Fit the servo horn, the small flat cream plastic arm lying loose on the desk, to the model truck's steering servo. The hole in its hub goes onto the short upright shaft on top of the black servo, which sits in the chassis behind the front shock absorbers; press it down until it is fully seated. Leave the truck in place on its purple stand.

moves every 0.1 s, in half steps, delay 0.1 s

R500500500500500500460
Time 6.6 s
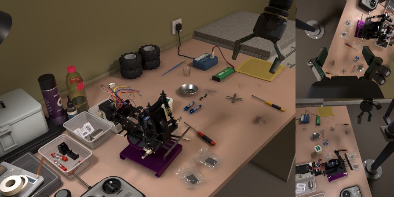C533 R563597429464590477411474537096e609514379

R497506506502502499460
R491518517503504498460
R487534530508510498500
R486548545511518496460
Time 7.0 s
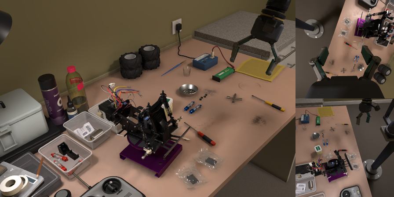C533 R561600431464591480411474538089e608514381

R488562557512526493460
R492572564514534492460
R494576563517538493461
R497576559518538495500
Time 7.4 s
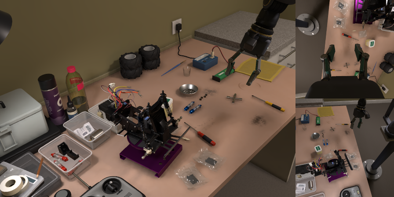C533 R559615444467594496420474554054e604515391

R500574553515538498500
R501572547513540502500
R498570538510542506500
R496568530509542509500
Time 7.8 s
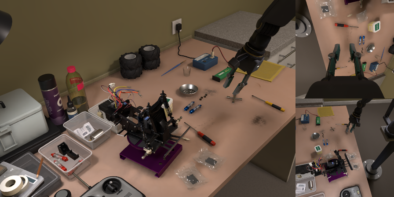C533 R559631455468594514439468572028e598519403

R496562521507538512500
R494552510503534514500
R493544504499530514500
R487540501496534521500e597570592
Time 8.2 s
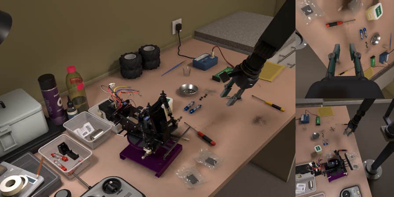C533 R557644459466590527464461585028e604527419

R476540498496540530500e593590592
R468534493493542536500e574594578
R464528486488540539500e550588561
R465522483485536538500e534578548
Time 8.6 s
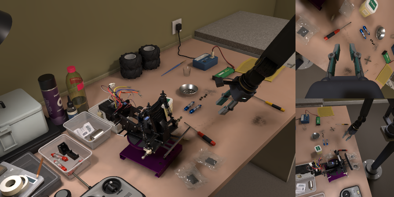C533 R552653458455583533499462593028e622544438

R463518479483534539500e522574540
R461516480481534540500e512572534
R459514480479532540500e506570531
R459520480478526535500e500570528
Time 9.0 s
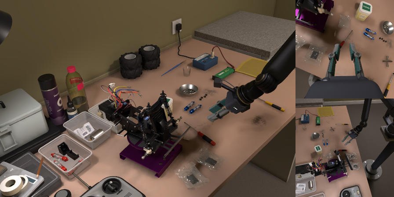C533 R543656453441572537533480592028e627561448

R461528483479520528500e494572526
R470532487485512518500e486556519
R482530492491506509500e475530512
R491520496e479512507
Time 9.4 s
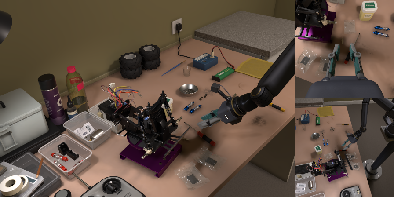C533 R536662450434566536547499588028e625575453

hold
R502502499
hold
R500500500500500500489
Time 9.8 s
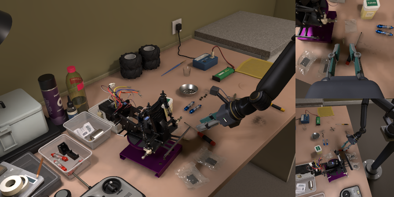C533 R535664450433565536547500588028e623577454

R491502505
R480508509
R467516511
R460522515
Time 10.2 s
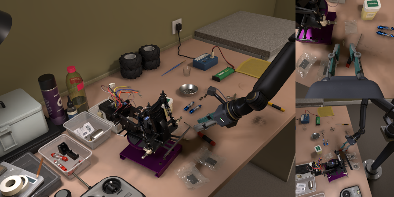C533 R532666451433565536547500588028e621578454

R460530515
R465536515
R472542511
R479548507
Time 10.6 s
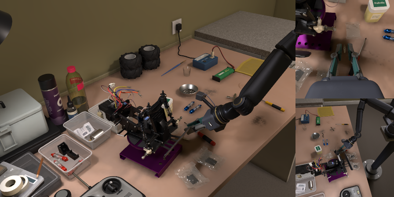C533 R524673454433565536547500588017e613585456

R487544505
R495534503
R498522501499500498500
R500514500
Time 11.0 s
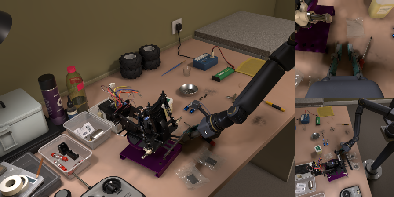C533 R521682455433566536547500588017e610594457

hold
hold
R502494499501500502500
R502486499502500503500
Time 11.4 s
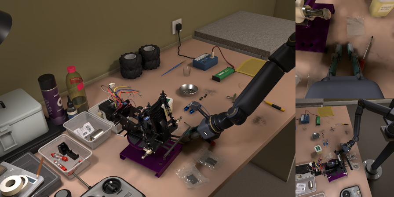C533 R521682455433566536547500588017e610595457

R496484493502500503500
R492488486503500505500
R487494480
R483500478502502503500
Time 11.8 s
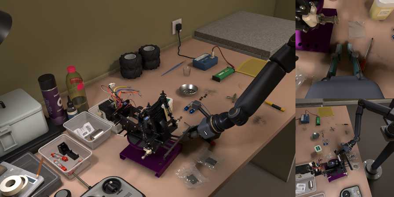C533 R520680453431563537547500588017e611595457

R483504482
R485508490
R488512500
R490512503
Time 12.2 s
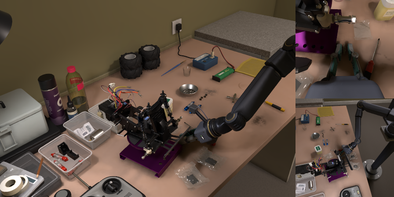C533 R517681450431562538548500588017e607599457

R495510503
R498508501
hold
hold
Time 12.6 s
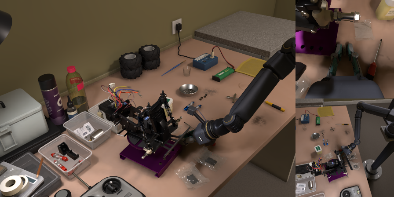C533 R515682450431561538548500588017e606601456

R498502501
hold
hold
R499504503500500500483
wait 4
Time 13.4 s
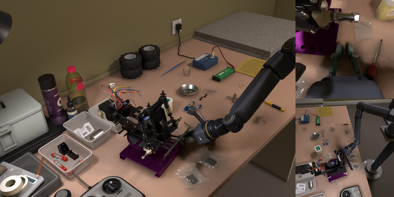C533 R515682451431561538548500588016e606601456

hold
hold
hold
R501502502
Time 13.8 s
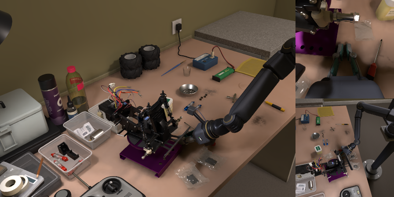C533 R515683451431561538548500588009e606601456

R509494509
R519484517
R526468527499498498500e529454502
R532456537499496498500e537436500
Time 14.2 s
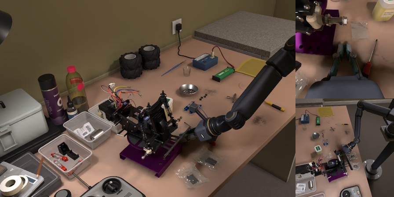C533 R518680453431562538548500588009e608599457

R531444542498484497500
R523434542497470495500
R512432537498464492500
R501438531498462492500
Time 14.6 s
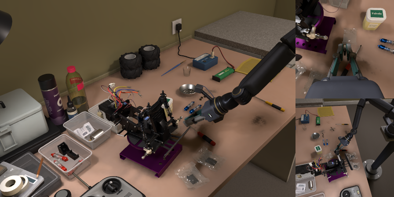C533 R523669461429564528537500593009e617581455

R493442525499462494500
R486444519499462494500
R481446515500462496500
R479448512498462497500
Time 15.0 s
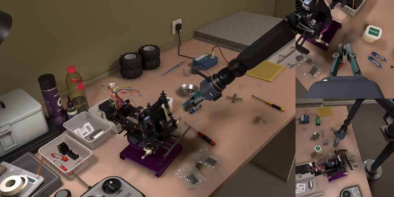C533 R522654468428569504505499600009e618567452

R475450509499464498500
R472450507500464500500
R470452503498462501500
R469454501498462501500e471520509
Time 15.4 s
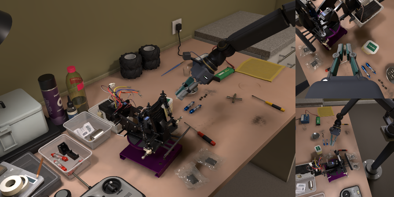C533 R516642470430570483477500597009e614564451

R465454499499462503500
R464456497498464505500
R461456492497464506500
R459456488496462505500
